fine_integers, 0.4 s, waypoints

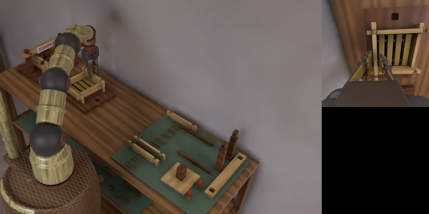R 673 488 906, 2 0 -100, -100 7 -2, 24. Base. Camera -428 -868 2161, 60 45 -66, 64 -77 5
67327,48783,90633,-21400,22849,-175,2361,0,0,0

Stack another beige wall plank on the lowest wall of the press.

67282,48393,92161,-21394,22842,-178,2357,-3,4,0
